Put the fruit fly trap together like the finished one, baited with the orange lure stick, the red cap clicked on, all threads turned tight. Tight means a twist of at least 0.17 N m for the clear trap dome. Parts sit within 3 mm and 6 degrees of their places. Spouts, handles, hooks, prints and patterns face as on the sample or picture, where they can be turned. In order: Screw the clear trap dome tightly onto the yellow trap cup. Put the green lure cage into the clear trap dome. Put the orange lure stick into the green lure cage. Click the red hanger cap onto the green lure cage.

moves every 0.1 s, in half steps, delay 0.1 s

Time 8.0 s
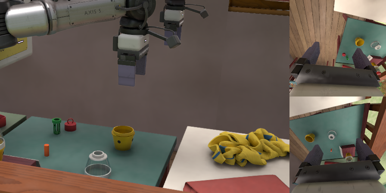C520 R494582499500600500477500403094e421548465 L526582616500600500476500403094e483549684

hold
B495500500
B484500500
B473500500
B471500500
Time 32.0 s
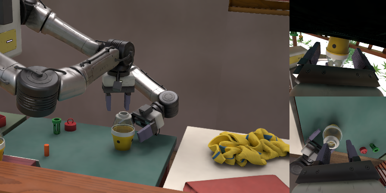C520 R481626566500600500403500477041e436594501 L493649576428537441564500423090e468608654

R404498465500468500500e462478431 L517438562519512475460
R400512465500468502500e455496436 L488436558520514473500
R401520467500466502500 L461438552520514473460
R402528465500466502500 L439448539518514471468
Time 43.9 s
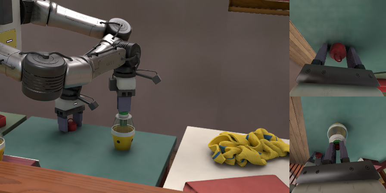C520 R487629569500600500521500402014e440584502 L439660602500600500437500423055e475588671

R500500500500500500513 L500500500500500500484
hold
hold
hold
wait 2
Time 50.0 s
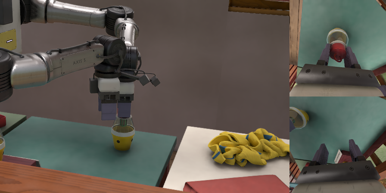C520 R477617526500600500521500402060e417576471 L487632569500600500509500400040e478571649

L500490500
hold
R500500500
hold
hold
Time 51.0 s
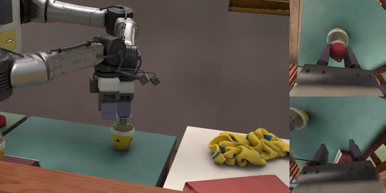C520 R477617526500600500521500402060e417576471 L487632569500600500509500400040e478571649

hold
hold
hold
hold
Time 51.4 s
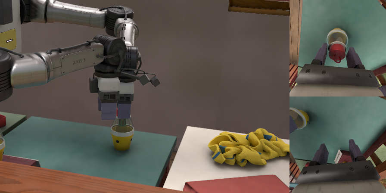C520 R477617526500600500521500402060e417576471 L487632569500600500508500400055e478571649

L500496500
L500480500
L498458502500498500525
L495434509
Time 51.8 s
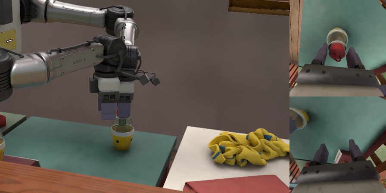C520 R477617526500600500521500402060e417576471 L487631569500600500508500400055e478570649

Re500502500 L492418515e503450522
L487416524e502450528
L484426528e500458530
L483446527e498466531
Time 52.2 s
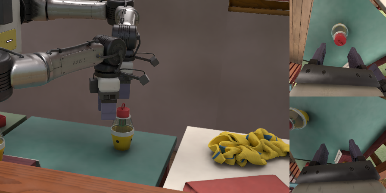C520 R477617526500600500521500402060e417576471 L485615572500600500509500400068e479561653

L487466520
L493482509
hold
hold
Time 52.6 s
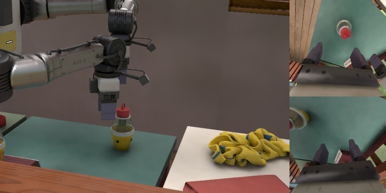C520 R477617526500600500521500402060e417576471 L483606577500600500509500400080e478556658

hold
hold
hold
hold
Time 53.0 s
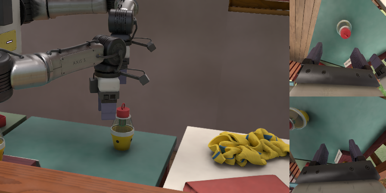C520 R477617526500600500521500402060e417576471 L483606576500600500509500400080e478556658

hold
hold
hold
hold
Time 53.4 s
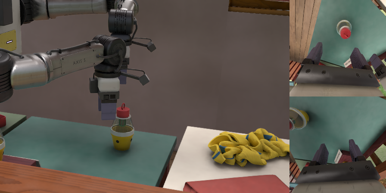C520 R477617526500600500521500402060e417576471 L483606576500600500509500400080e478556658

done
